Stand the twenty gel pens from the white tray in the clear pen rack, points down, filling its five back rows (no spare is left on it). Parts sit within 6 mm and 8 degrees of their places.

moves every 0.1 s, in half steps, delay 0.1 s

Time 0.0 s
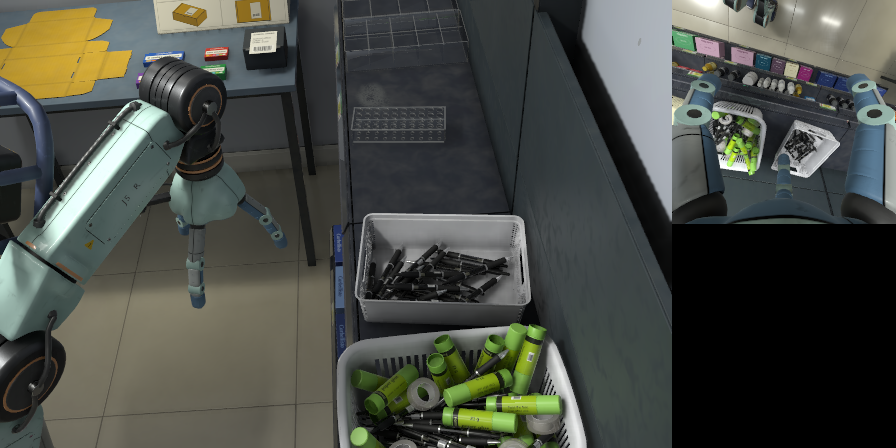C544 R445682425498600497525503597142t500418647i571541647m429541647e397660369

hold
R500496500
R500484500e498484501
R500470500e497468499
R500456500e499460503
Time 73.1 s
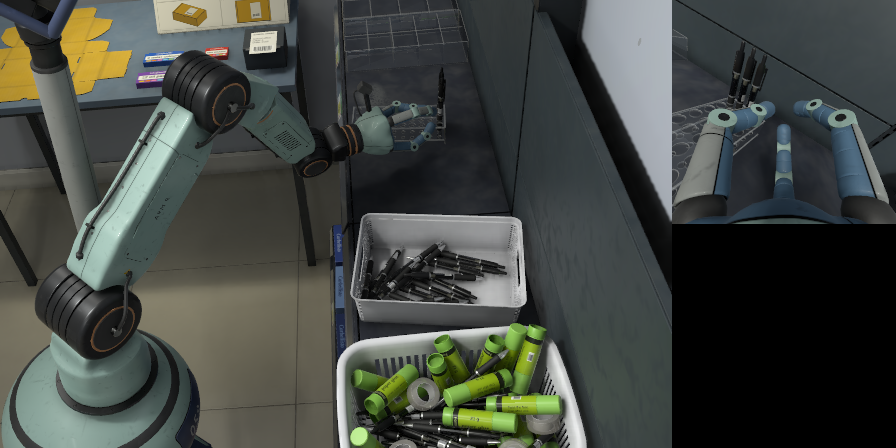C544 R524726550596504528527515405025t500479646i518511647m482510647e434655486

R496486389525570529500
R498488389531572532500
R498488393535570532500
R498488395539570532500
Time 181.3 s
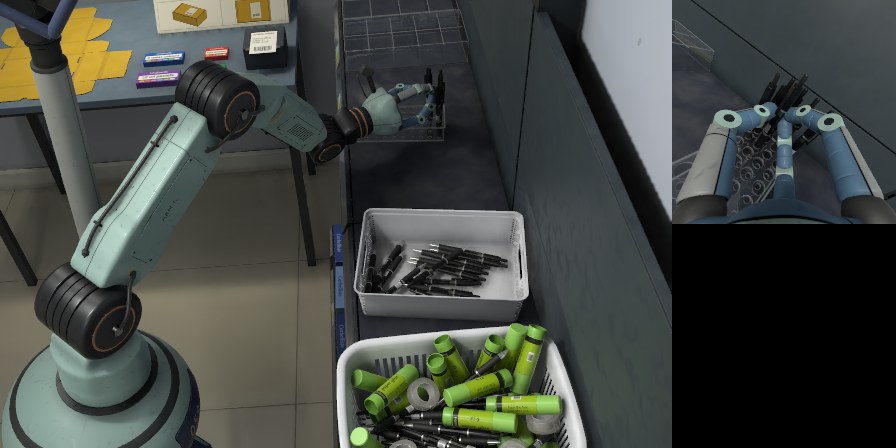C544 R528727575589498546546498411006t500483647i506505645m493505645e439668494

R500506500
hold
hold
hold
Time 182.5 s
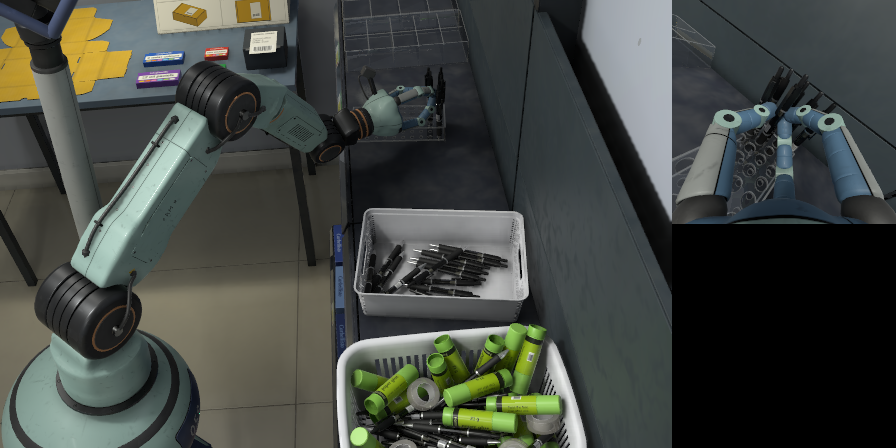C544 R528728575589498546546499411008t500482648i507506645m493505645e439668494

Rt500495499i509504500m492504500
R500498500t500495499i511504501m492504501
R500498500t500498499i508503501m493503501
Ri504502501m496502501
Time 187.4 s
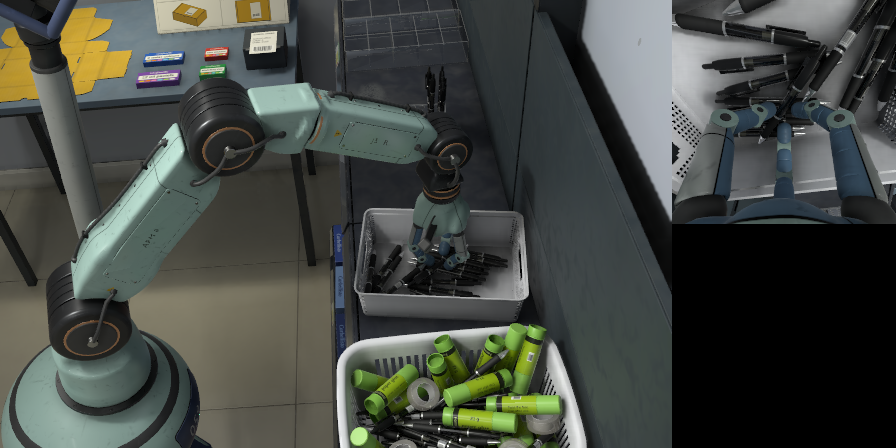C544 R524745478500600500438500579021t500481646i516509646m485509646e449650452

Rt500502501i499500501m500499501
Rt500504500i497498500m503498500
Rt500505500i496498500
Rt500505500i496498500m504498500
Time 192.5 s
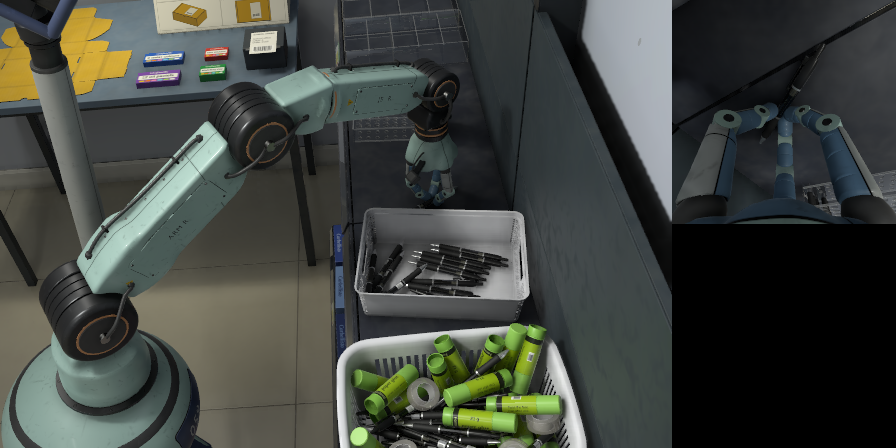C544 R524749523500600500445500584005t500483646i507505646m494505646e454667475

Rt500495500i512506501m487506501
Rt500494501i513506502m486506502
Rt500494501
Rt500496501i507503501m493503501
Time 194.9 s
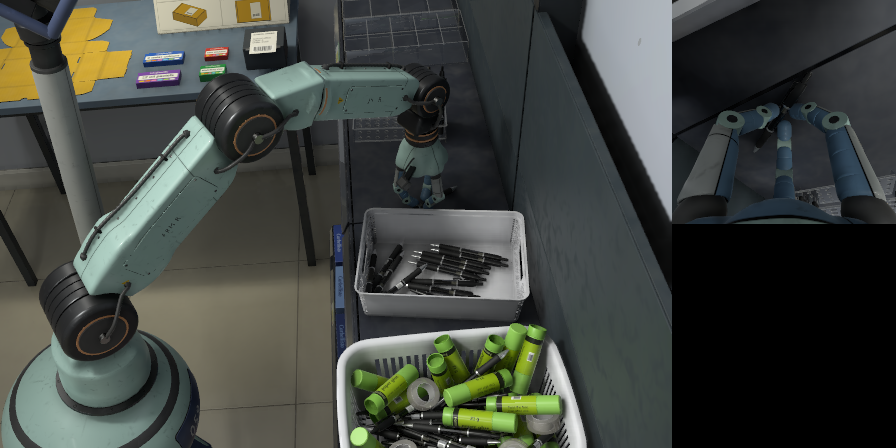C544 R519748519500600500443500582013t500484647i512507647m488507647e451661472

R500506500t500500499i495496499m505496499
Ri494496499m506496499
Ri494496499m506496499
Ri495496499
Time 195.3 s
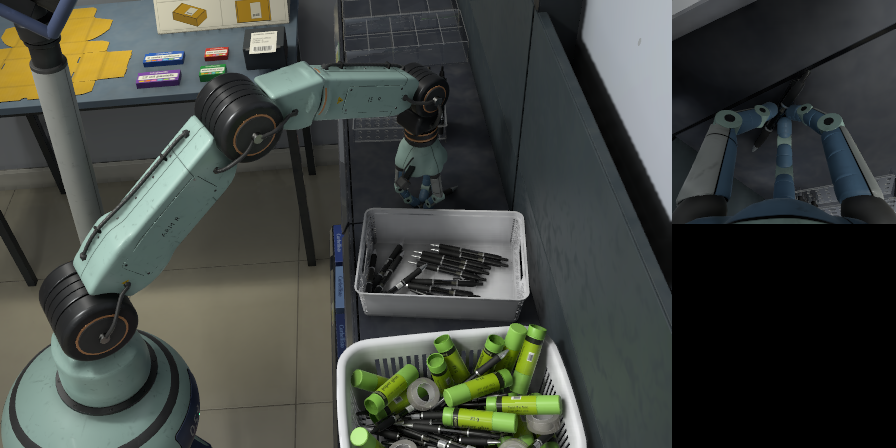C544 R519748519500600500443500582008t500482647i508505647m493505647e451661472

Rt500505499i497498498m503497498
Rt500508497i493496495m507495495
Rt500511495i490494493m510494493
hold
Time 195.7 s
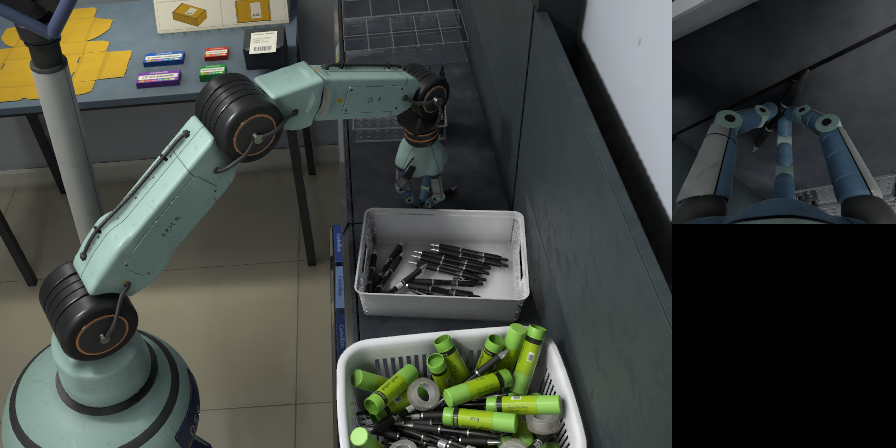C544 R519748519500600500443500582005t500483647i506505646m494505647e451661472

R500502500m510493494
R500496500
R500484500
R500468500
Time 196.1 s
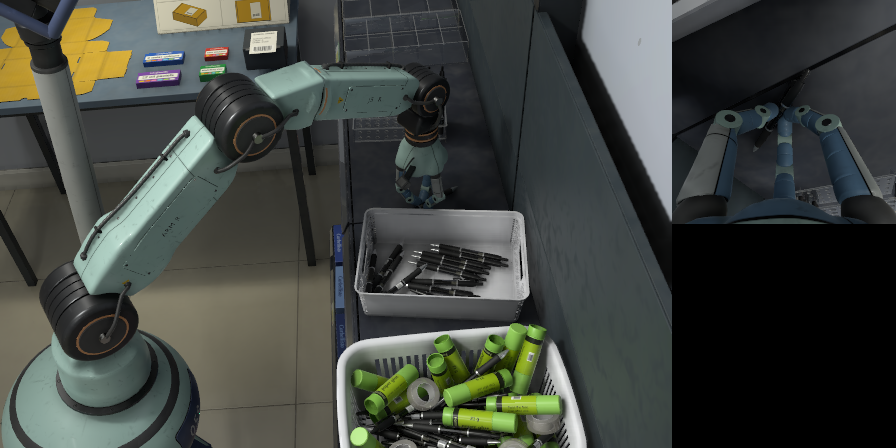C544 R519747519500600500443500582005t500484647i506505646m494505647e451660472

R500462500
R500468500m508494495
R500482502t500504499m509497495
R500492502t500500502i497500501m502501501
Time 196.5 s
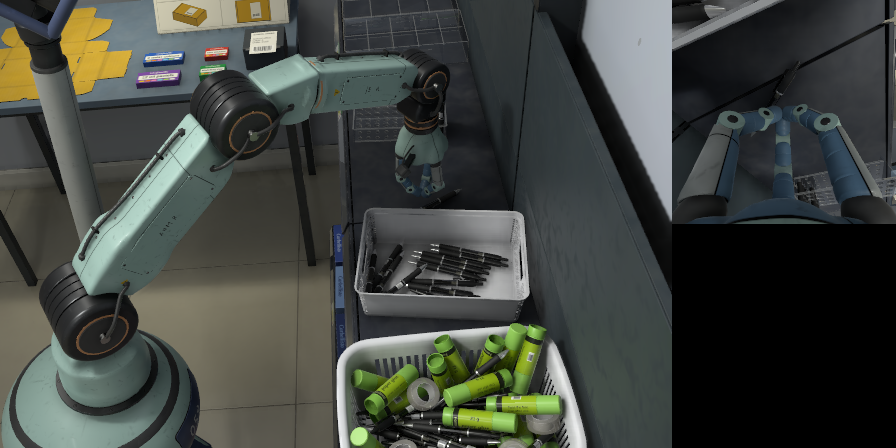C544 R519741519500600500443500582000t500489644i506502645m495501646e450659471

hold
Rt500502501
Rt500504500
R500498500t500491500i511508499m489508499
R500492500t500488500i512508499m487508499
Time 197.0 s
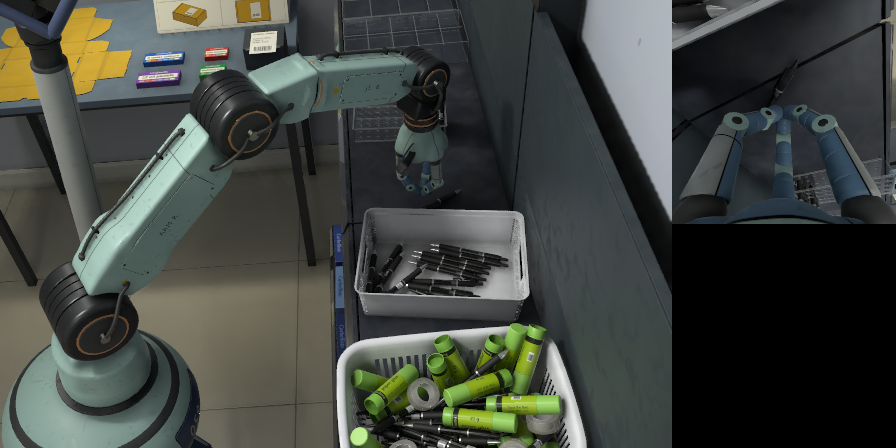C544 R519740519500600500443500582002t500489647i508504648m493504648e450659471

R502478500m488507499
R502460500
R504438504i503502500
R507414509498500500500
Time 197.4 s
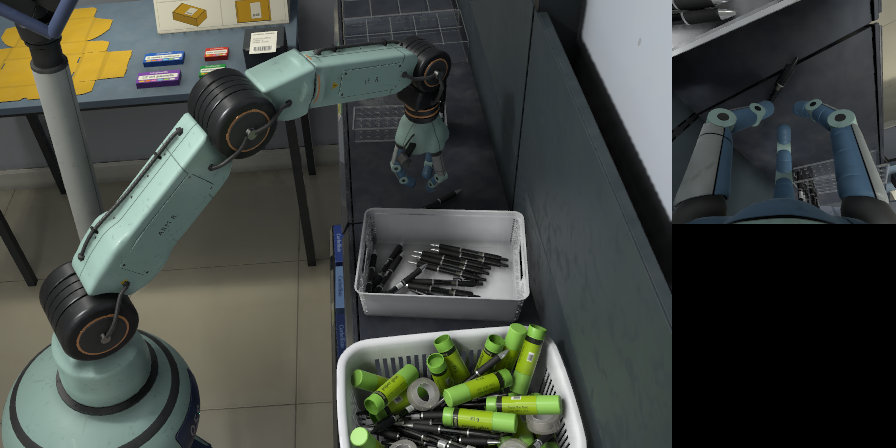C544 R520731520500600500443500582027t500478647i518510647m481511647e449658471

R507406513
R506408515
R507426513
R505450509500500500500
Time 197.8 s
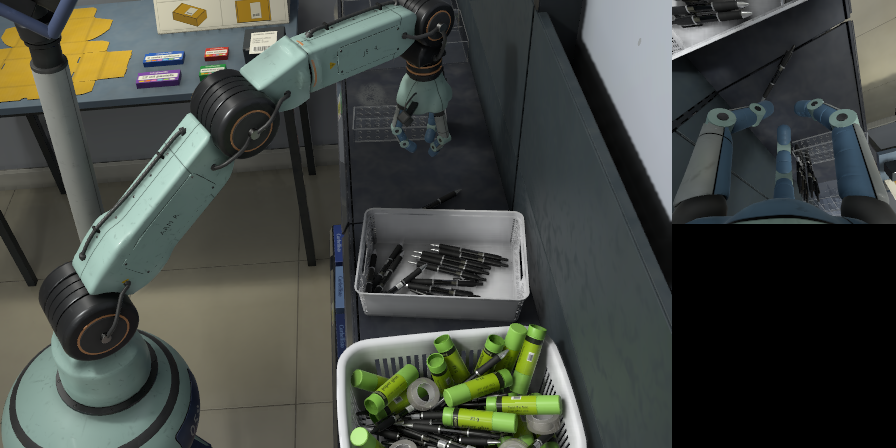C544 R521712522500600500443500582028t500478647i519511647m481511647e450661474

R504476504
R500492502
hold
hold
hold
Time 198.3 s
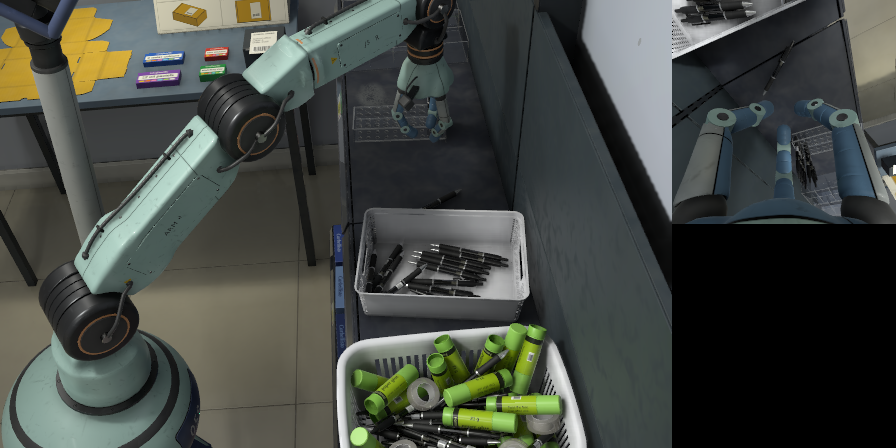C544 R521709523500600500443500582028t500478647i519511647m481511647e451663475

R502512498t500502499i497498499m503498499
R502528496t500506498i493496497m507496497
R501552492500502502500t500502499i498499499m502499499
R501572490t500504499i495497498m505497498
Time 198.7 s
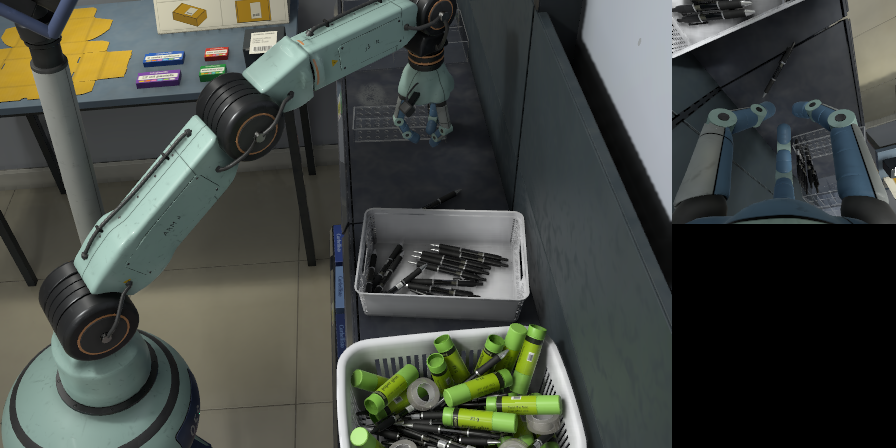C544 R521715522499600500443500582019t500482645i515508645m485508645e451662474

R501584488500502500500t500497501i503502501m498502501
R502588486500502500500t500501500i498499500m502499500
R501586488500502498500t500504499i495497498m505497498
R499584490500502498500t500506498i492495497m508496497
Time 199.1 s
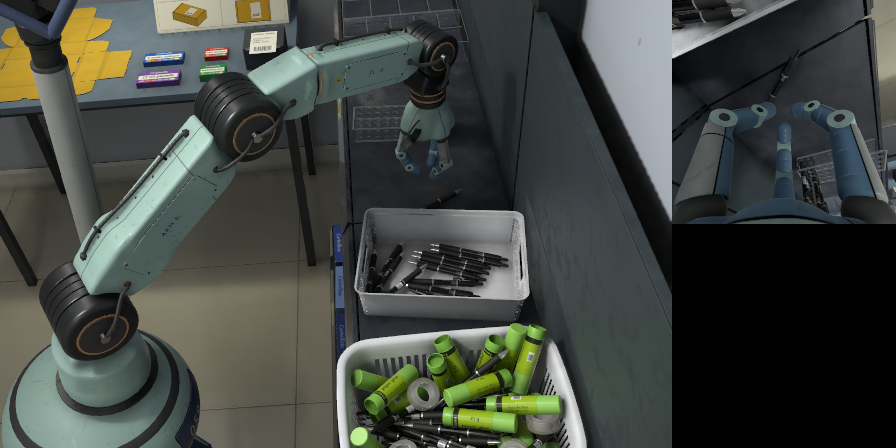C544 R522734520499600499445500583017t500482645i514508645m486508645e451661472

R499570492t500499501i503502501m497502501
R500556496t500496502i506503503
R500540498m493504503
R500526498
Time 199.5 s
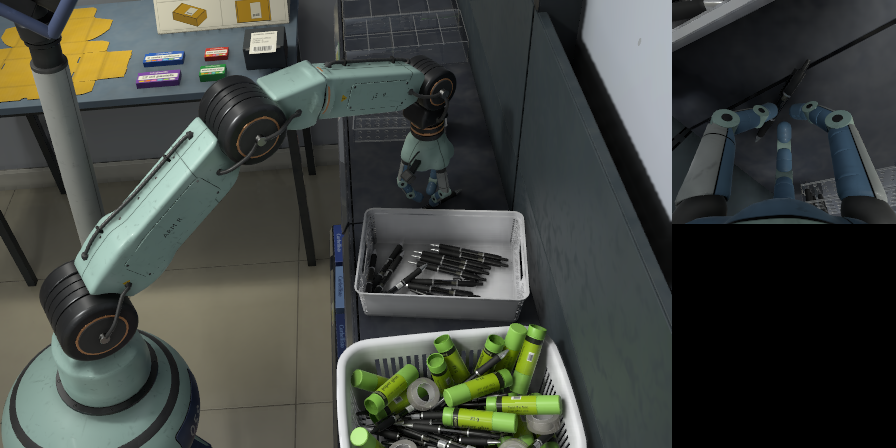C544 R522747518500600499445500584020t500481646i516509646m485509646e452662472

R500516500
R500508500
R500504500
R500504500500502500500i500501500
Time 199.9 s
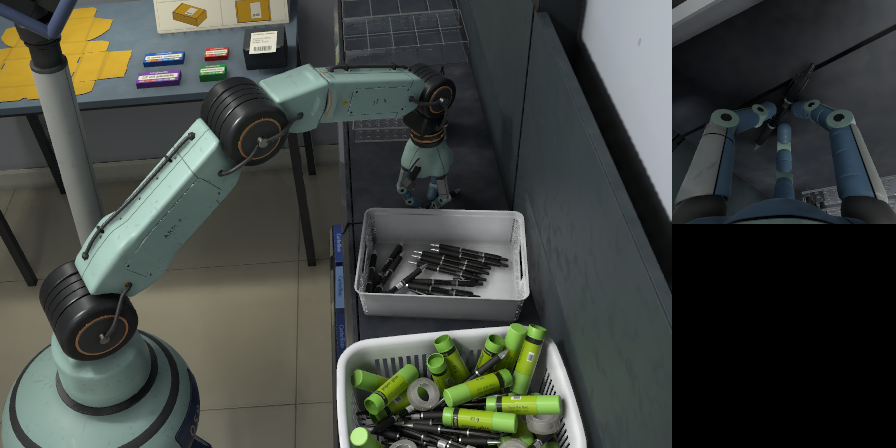C544 R522749518500600500445500584022t500481647i516509646m484510646e453663472

hold
R500504500500500500500
Rt500505500i496499500m503498500
hold
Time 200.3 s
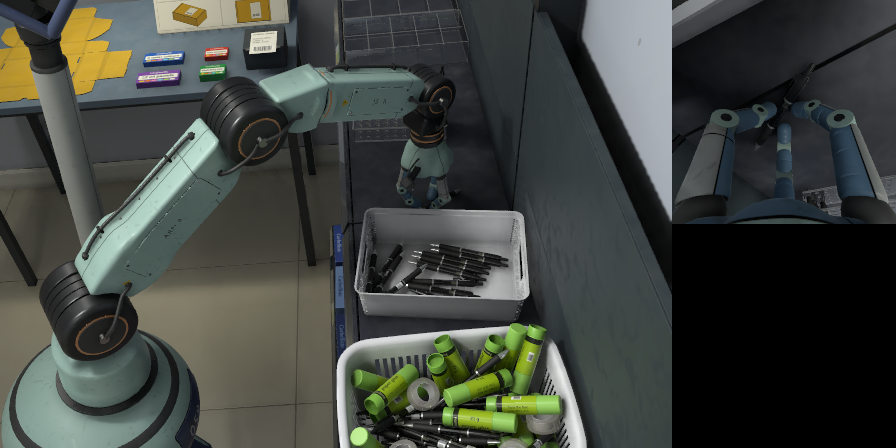C544 R522749518500600500446500584021t500482647i516509646m484510646e452663472

Rt500505500i496498500m504498500
Ri496498500m504498500
Rt500500499i496497500m504497500
Ri496497500m504497500
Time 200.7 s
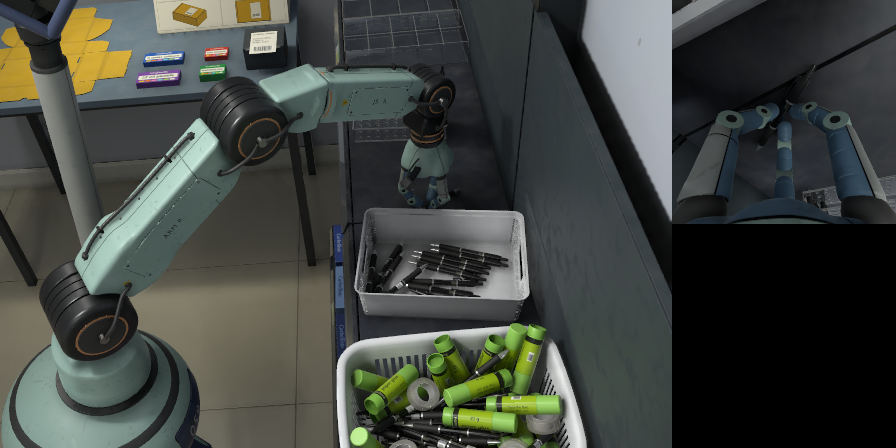C544 R522749518500600500446500584014t500484647i512508647m488508647e452663472

Ri496497500m504497500
Ri496497500m505497500
Rt500501500i495497500m505497500
Rt500501500i495497500m505497500
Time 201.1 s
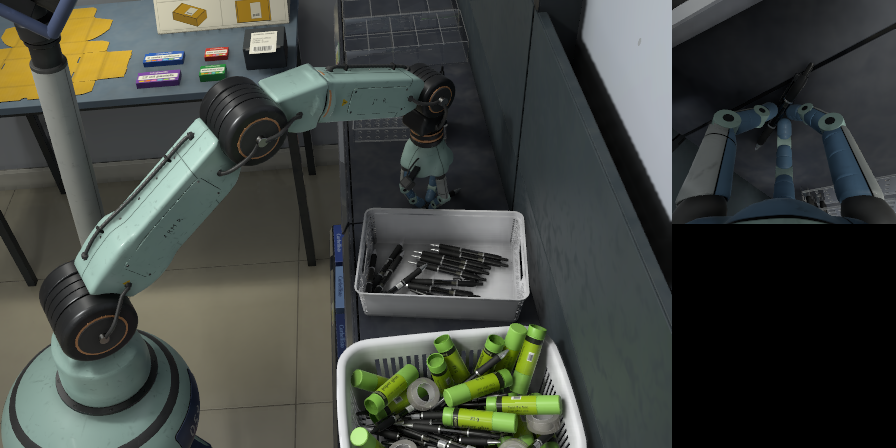C544 R522748518500600500446500584010t500483647i509506647m491506647e452663472

Ri495496499m505496499
Rt500504498i496497497m504497497
Rt500508496i493495494m508495494
Rt500509496i491494493m509494493
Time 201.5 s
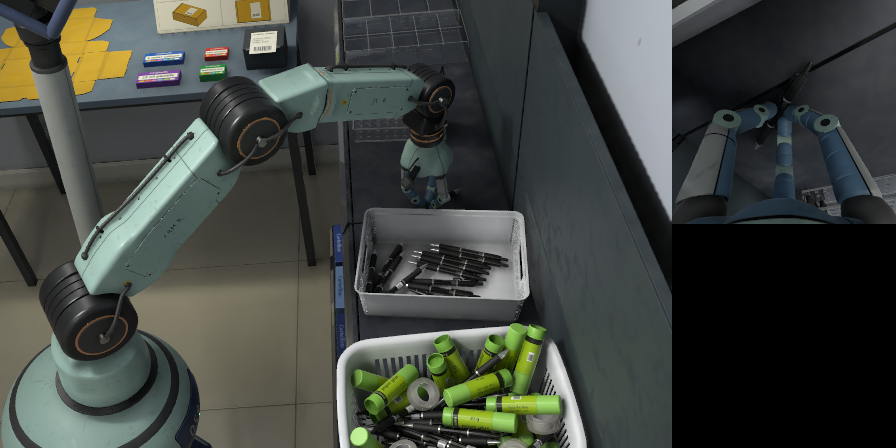C544 R522749518500600500446500584006t500482647i507504646m493505646e452663472

hold
R500498500
R500486500
R500462500
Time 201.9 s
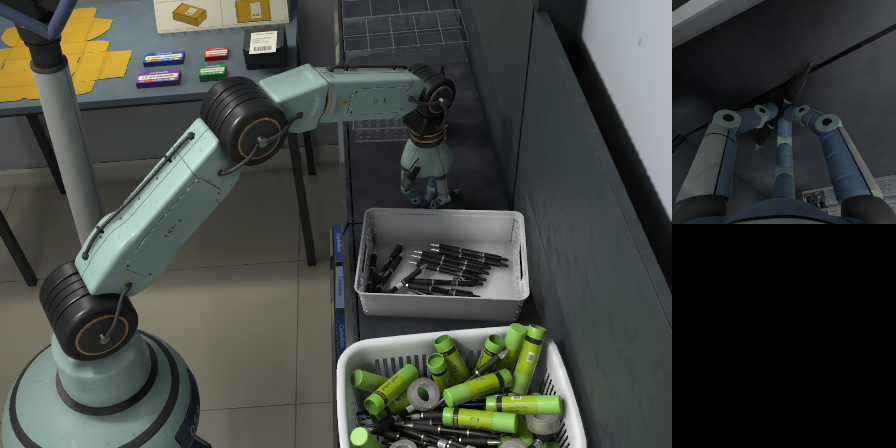C544 R522748518500600500446500584005t500483646i506504646m494504646e452662472

R500438502
R500416502
R502402500t500506497i493496496m506496496
R500402500t500505498i494497497m505497497
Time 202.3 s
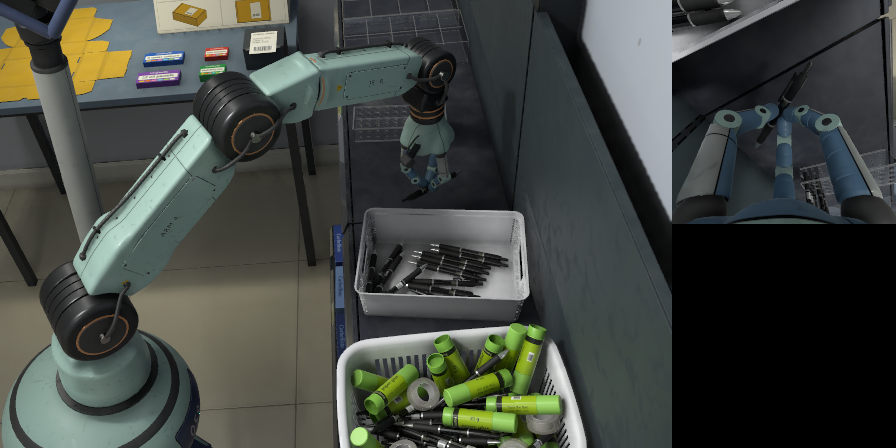C544 R522731518500600500446500584004t500484646i506504646m494504646e450659471

R500408500
R500430500
R500456500
R500480500t500502499i493497496m507497496
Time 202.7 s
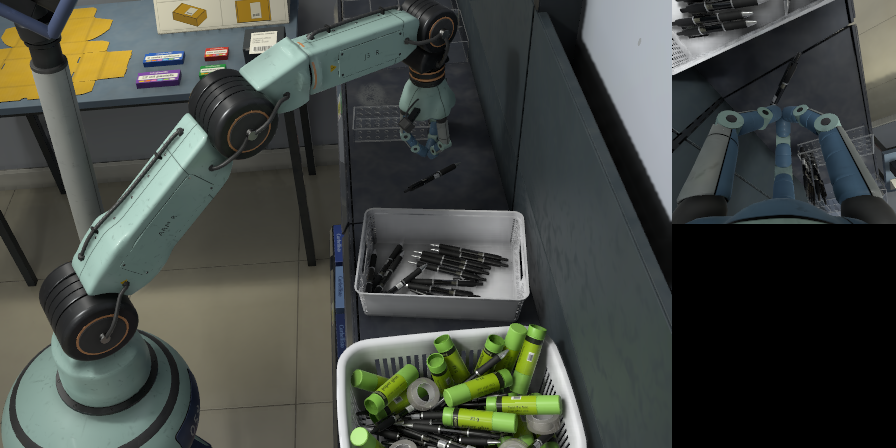C544 R522715518500600500445500584000t500488644i506502645m494502645e449659471

Rt500500502i498500501m503500501
Rt500501502
hold
Rt500500501i501502500m499502500
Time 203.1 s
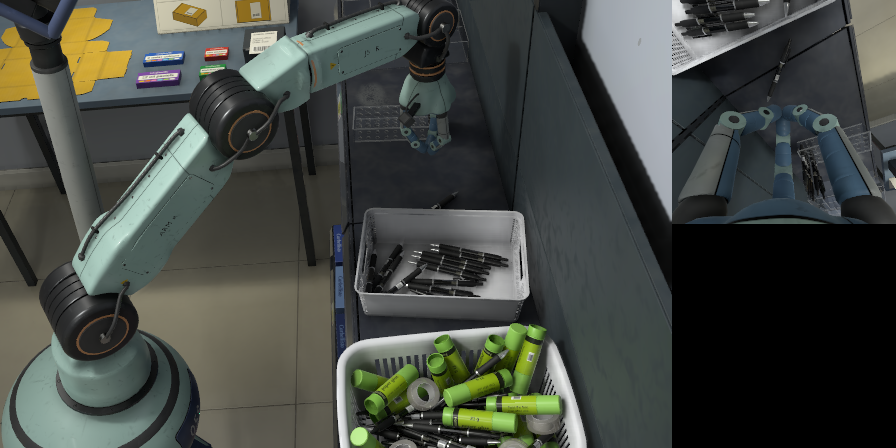C544 R522714518500600500445500584001t500489646i507502647m493503647e449659471

R502496502t500489500i512509499m488508499
R501490506i512508499m488508499
R503484510
R503482512t500497500
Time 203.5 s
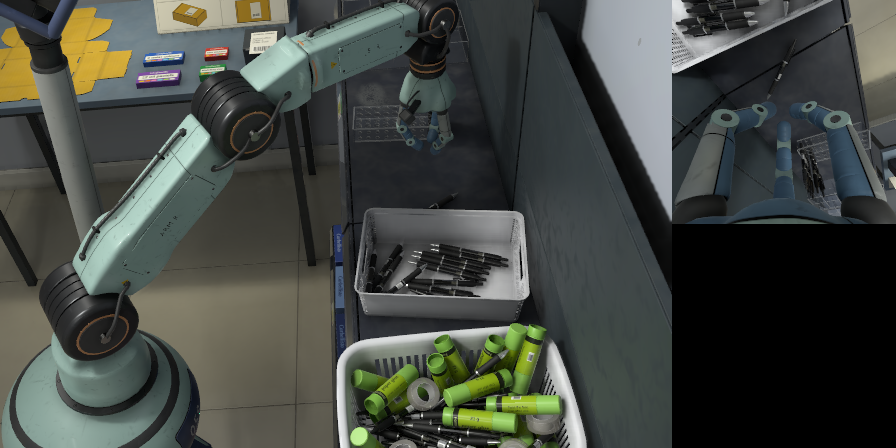C544 R522712520500600500445500584024t500479647i517510646m483509646e450660472

R503482510
R501484508
R502490504
R500498502500502500500
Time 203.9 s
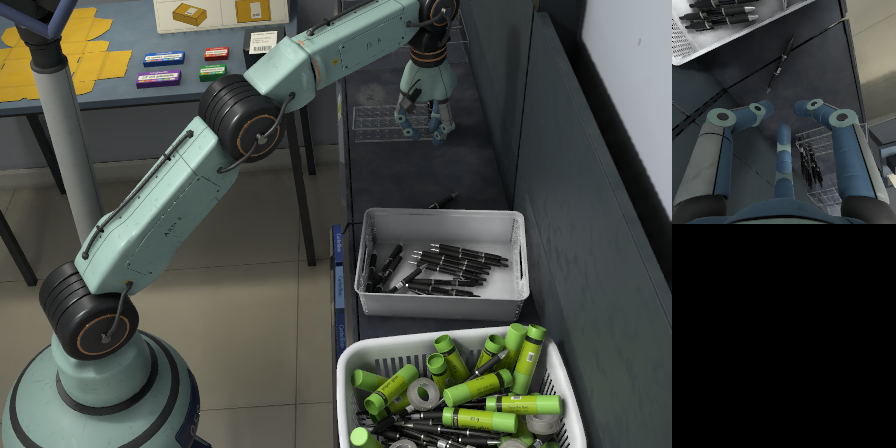C544 R522709521500600500445500584027t500478647i519511646m481511647e452663474

R500500500
hold
Rt500503500i498499500m502499500
R500508498t500503499i497498499m503498499
R500522496t500501500i499500500m501500500
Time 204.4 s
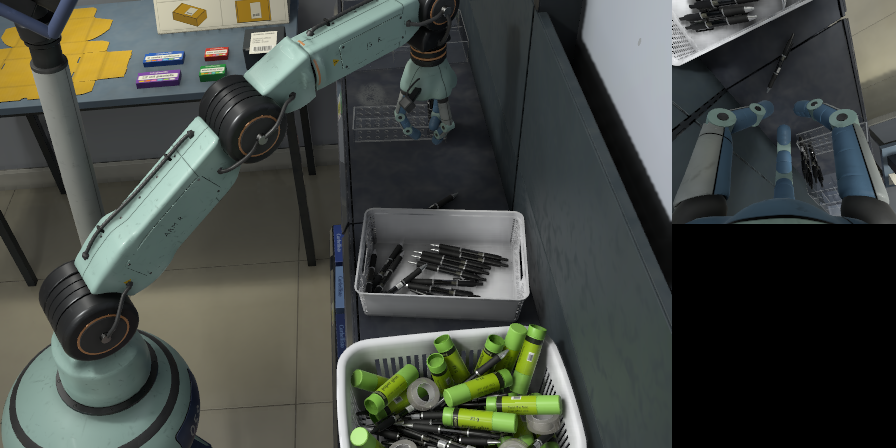C544 R522709521500600500446500584025t500479647i518510646m482510646e451663474

R499544492500498500500t500503499i497498499m503498499
R497566490500498502500t500500501i500500501m500500501
R494580485500498502500t500502499i497498499m503498499
R494590483500498500500t500499501i501500501m499501501
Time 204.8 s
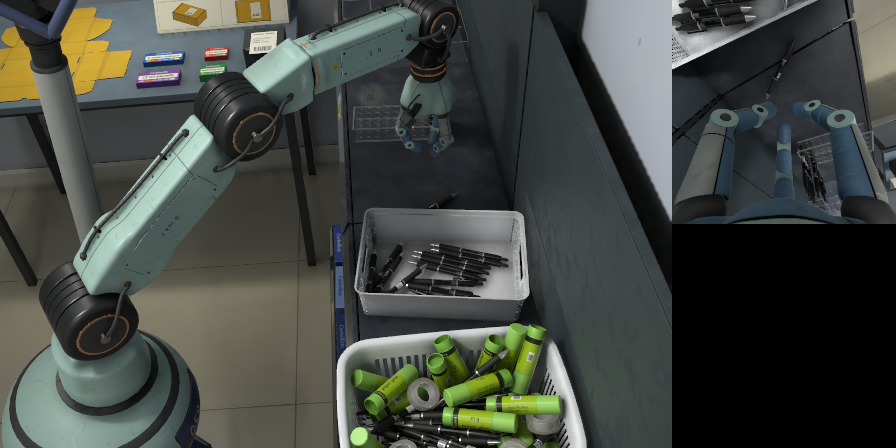C544 R522720519499600500445500584021t500481646i516509646m484509646e450660472

R492590483
R494586485500498498500
R495572489
R497560494
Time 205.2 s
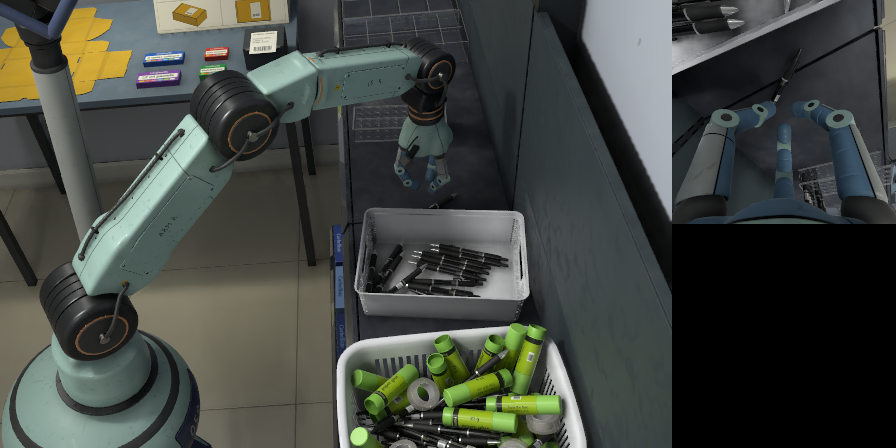C544 R521739516500600500444500583022t500480647i516509647m483510647e450659470

R498544498
R500528500
R500518500502500500500
R500512500
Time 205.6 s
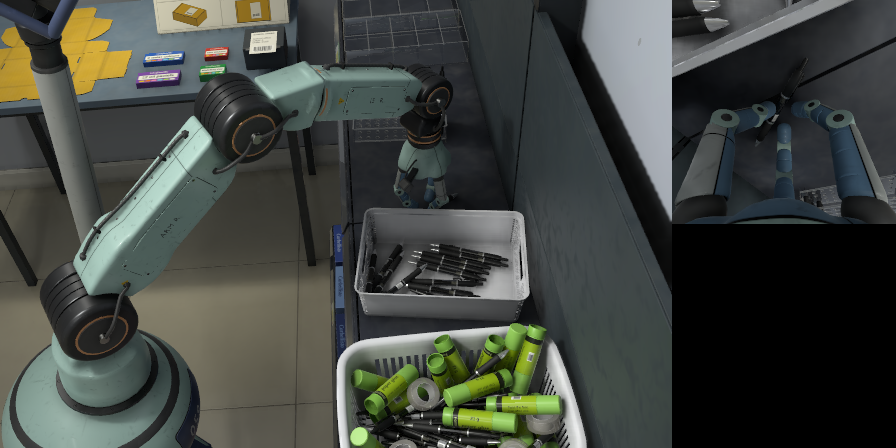C544 R520748516500600500444500583022t500480647i517509647m483510647e451660470

hold
hold
Rt500506500i495498500m505497500
hold
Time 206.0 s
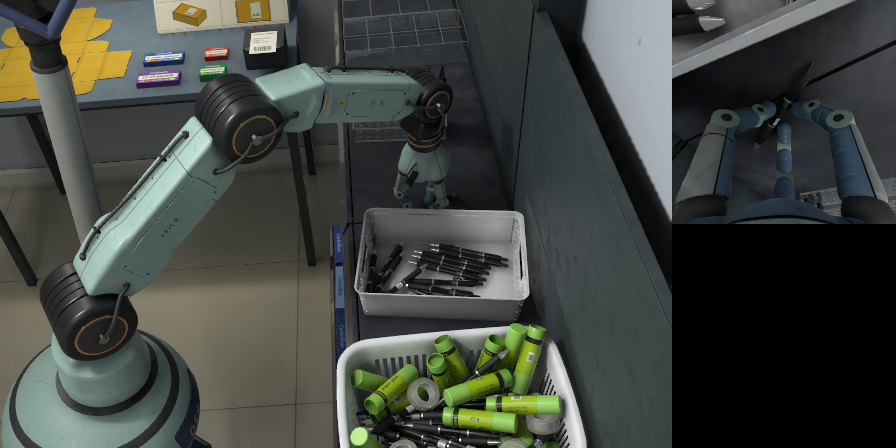C544 R520748516500600500444500583021t500481647i516509647m484510647e451660470

Rt500506500i495497500
Rt500501499i495497499m505497499
R498506502500500500500i495496499m505496499
Ri495496499m505496499
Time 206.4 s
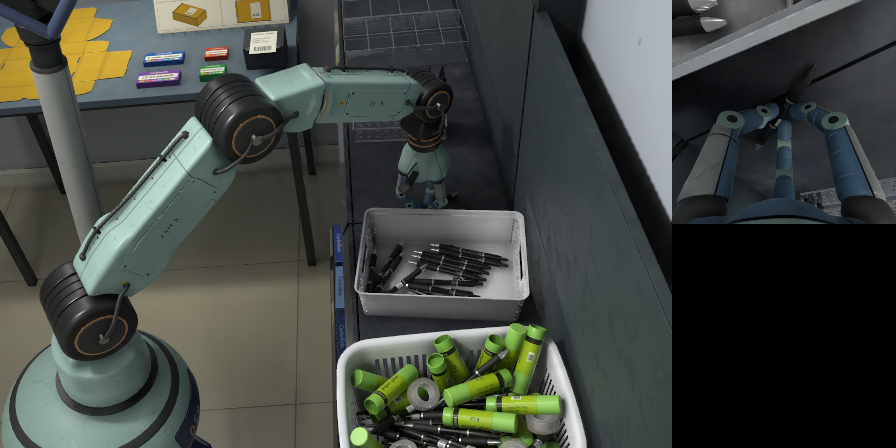C544 R520748516500600500444500583012t500484647i511507647m489507647e451660470

Ri495497500m505497500
Ri495497500m505497500
Ri495497500m505497500
Rt500502499i496497499m503497499
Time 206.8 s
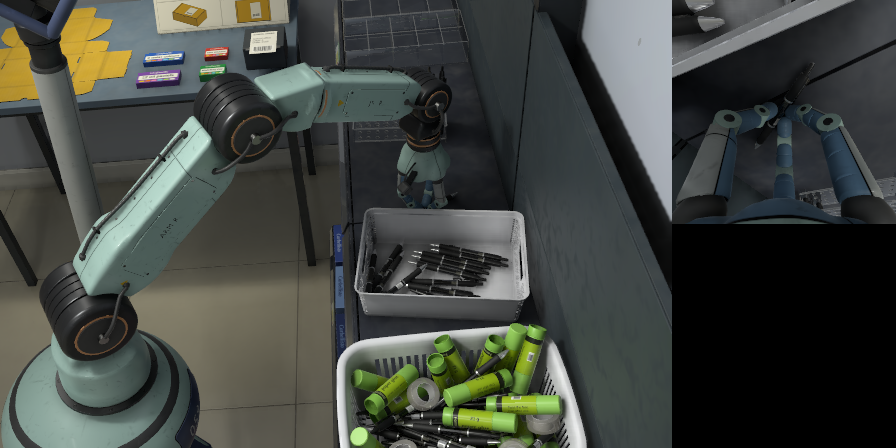C544 R520748516500600501444500583008t500482647i508505648m493505648e451660470

Rt500505498i495497497m505496497
Rt500509496i491494493m509494493
R502504498t500510496i490494493m510494493
R502498500t500510496
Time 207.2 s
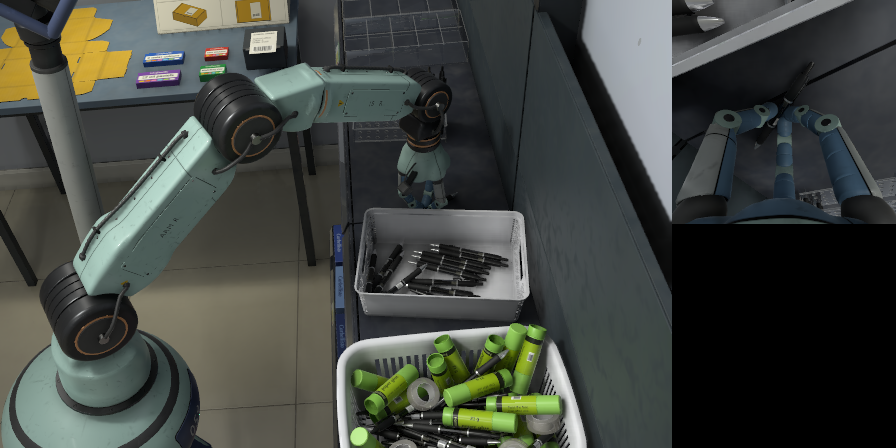C544 R520749516500600500444500583005t500483647i506504646m494504646e451660470

R500484500m509494494
R500458500
R500432500
R500412500
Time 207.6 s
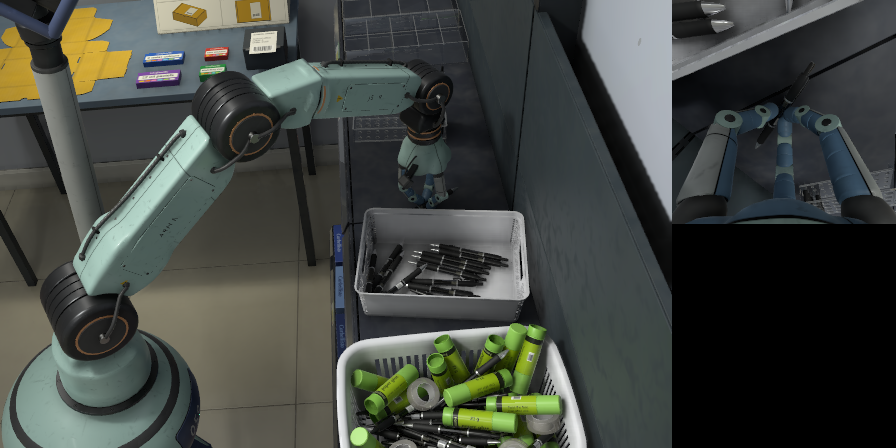C544 R520740515500600500444500583004t500484647i506504646m494504646e450658469

R500402500
R500402500
R500414500
R500438500t500497502i501502501m500502501
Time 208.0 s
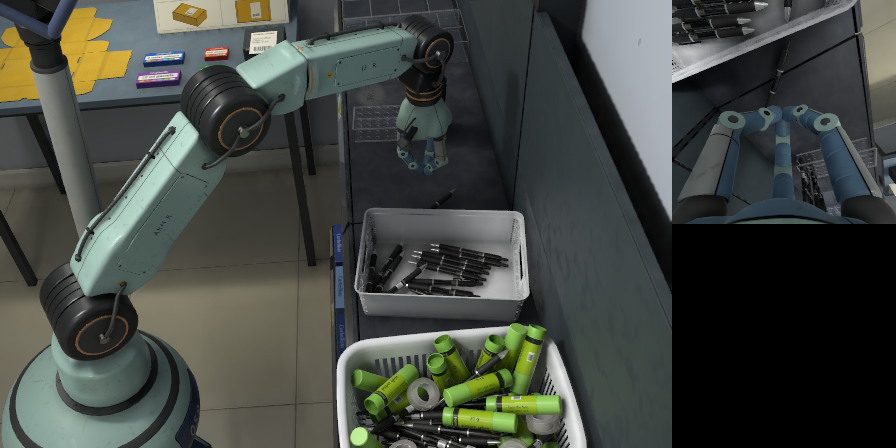C544 R520720515500600501444500583000t500489645i506502645m494502645e447655468

R500462500t500501502i498500501m502500501
R500484500
R500496500t500504500
Rt500505500
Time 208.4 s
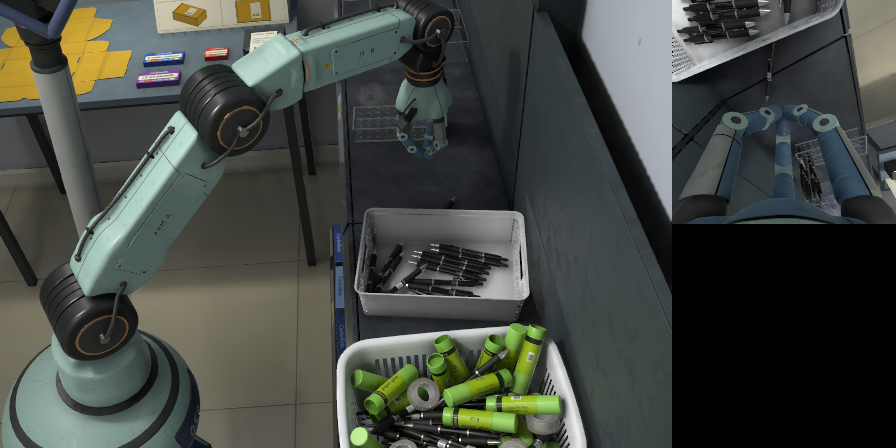C544 R520714515500600500444500583001t500489647i507503647m493503647e447655468

Rt500506500
hold
Rt500504498i493497497m507497497
R500500500t500505497i492496496m508496496
R502498502t500502498i495497497m505497497
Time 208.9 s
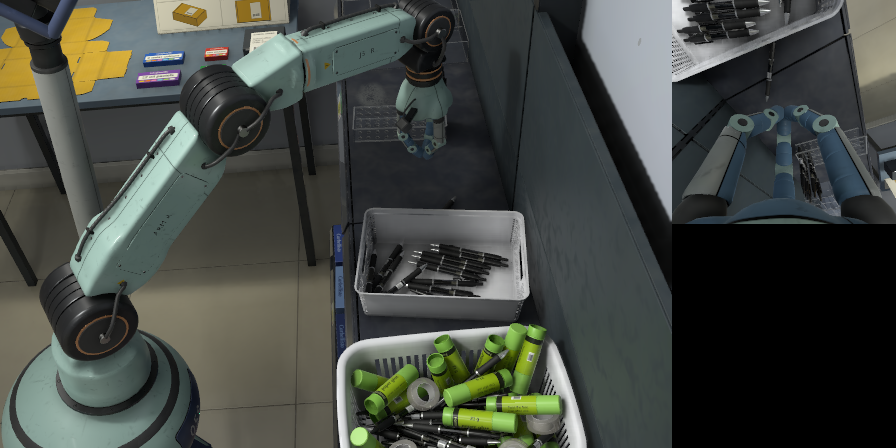C544 R520714515500600500444500583000t500492647i506504648m494504648e447655468

R505494507t500494499i504502498m496502498
R511490513t500488499i511506499m489506499
R516484518t500487499i512508499m488508499
R518482520t500491500
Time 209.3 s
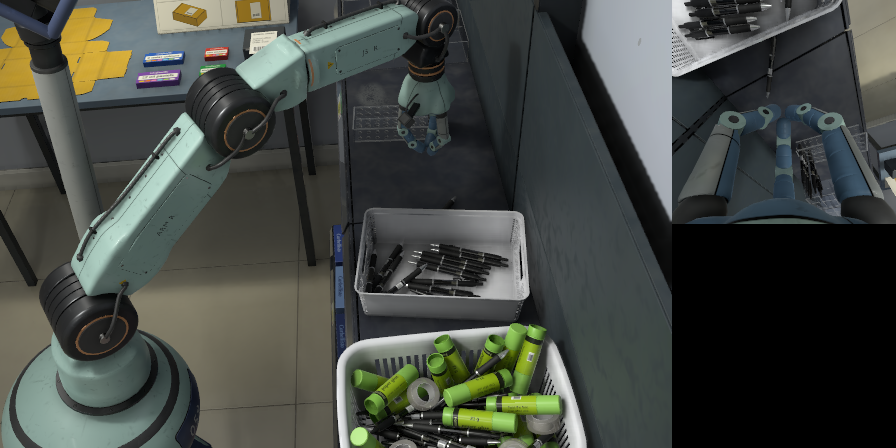C544 R522712518500600500444500583016t500482646i514507646m486507646e450659471

R516484520
R510488515
R507492509
R504496504i501500500
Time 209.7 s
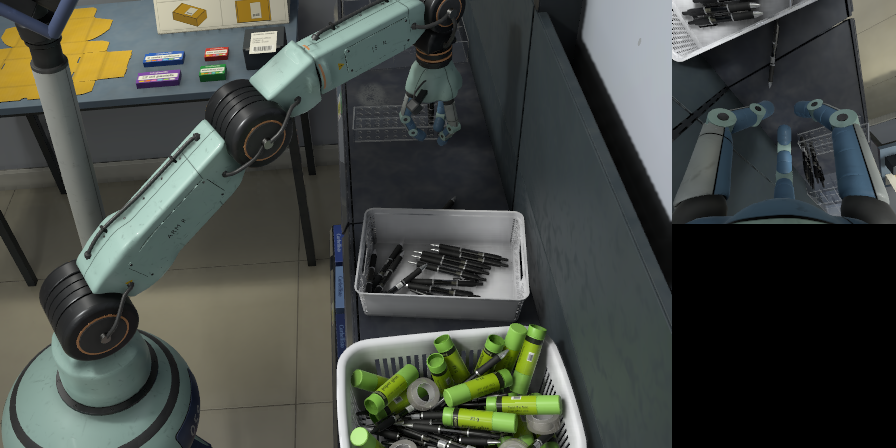C544 R525709521500600500444500583027t500478647i519511646m481511646e454667475

hold
hold
R498512496498496500500t500502500i499499500m501499500
R499528490498492502500t500503499i497498499m503498499
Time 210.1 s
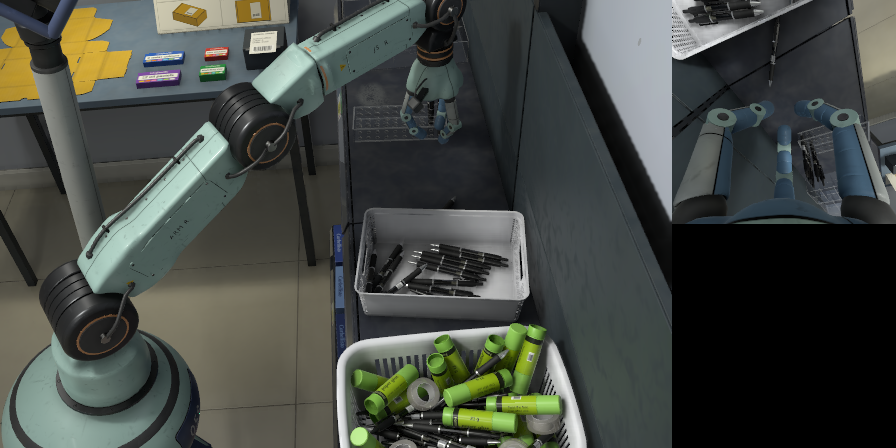C544 R525710521500600500443500582027t500479647i519511646m481511646e454667475

R498550480498484504500t500506498i493496497m507496497
R497570470498476504500t500501500i499499500m501499500
R494582465500472502500t500503499i496498499m504497499
R492586463500470500500t500499501i501501501m499500501
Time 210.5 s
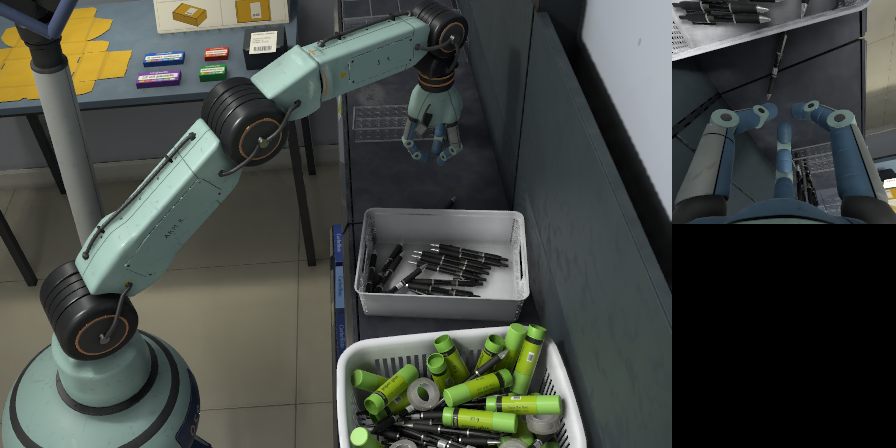C544 R524724515498600498431499572019t500482646i515509645m485509645e452661470

R492584465500472498500t500503499i496498499m504498499
R493582469502476498500t500498501i502501501m497502501
R496572479502484498500
R497558488500490498500
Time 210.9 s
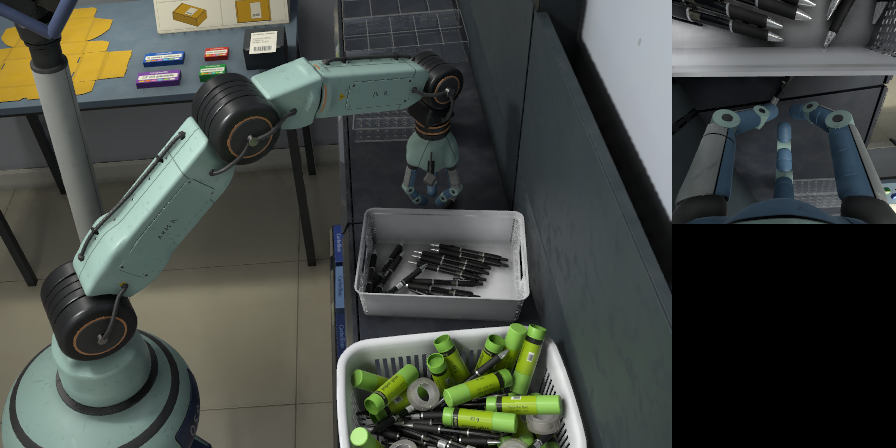C544 R523742509499600499419500559019t500482646i515509645m485509646e451658467

R498542496i502501501
R498528498
R500516500
R502508500
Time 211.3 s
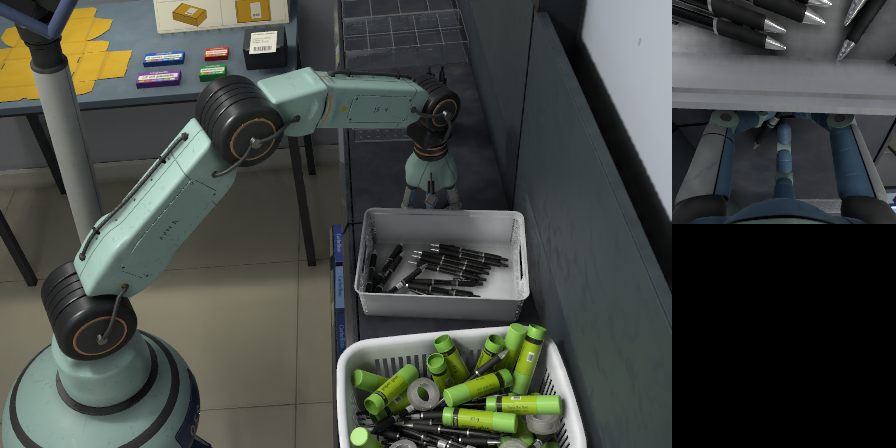C544 R523749508500600499418500557022t500481646i516510646m483510646e452659467

hold
Rm500500501
R500504500
hold
Rt500504501i496498501m503498501
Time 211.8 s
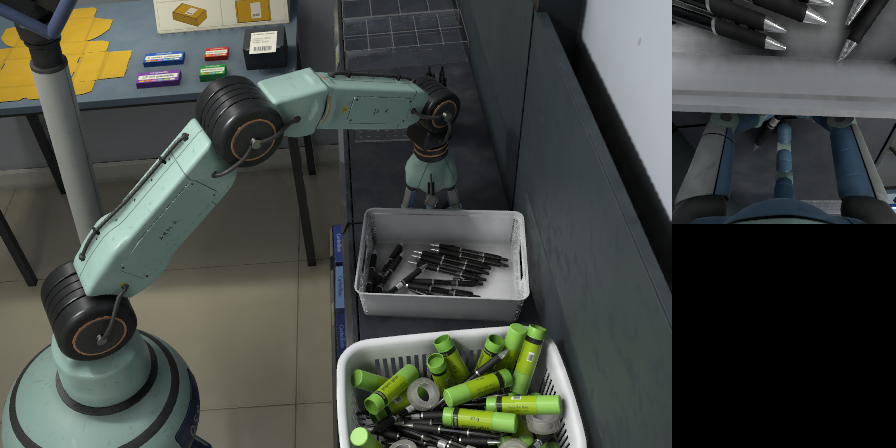C544 R523749508500600499418500557022t500481646i517509646m484509646e452659467

R500504500500500500500t500504500i496498500
Rt500505500i496498500m504498500
Rt500504500i495497500m505497500
Rt500501500i499500500m505497500
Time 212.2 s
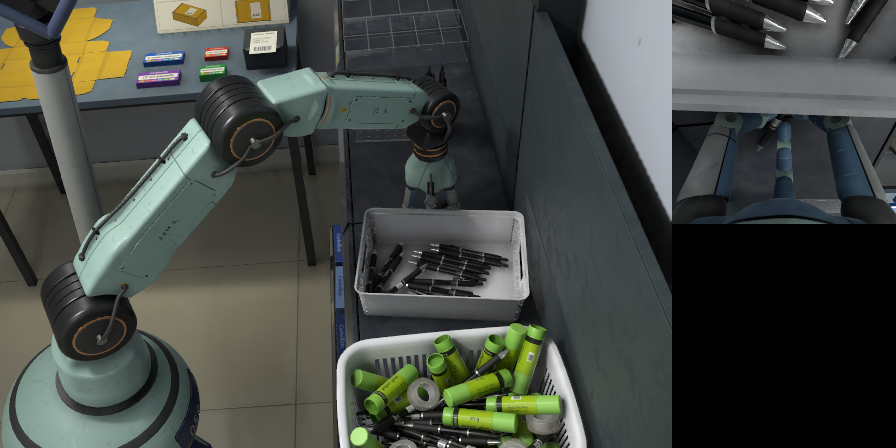C544 R523748508500600500418500557015t500484647i513508647m486508647e452659467

hold
Ri501500499m505496499
Rt500501499m505496499
Rm505496499
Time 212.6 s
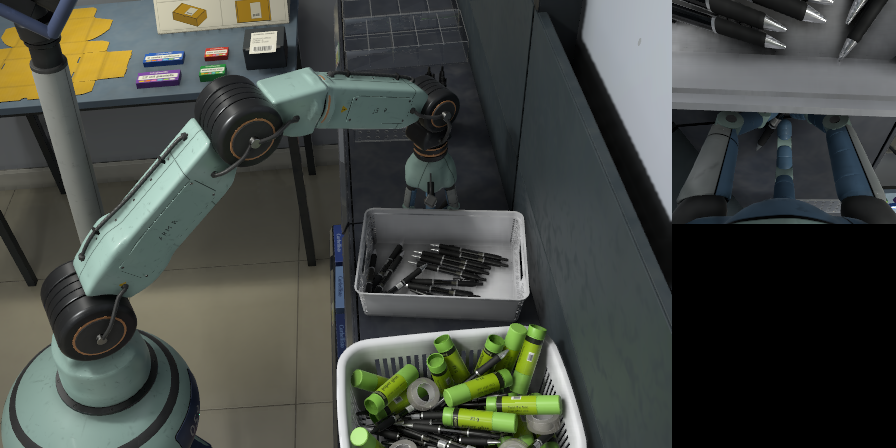C544 R522748509500600500418500557013t500484647i513508647m490507647e452659467

Rm505496499
Rm505496499
hold
Rt500504498i498499499m503497498
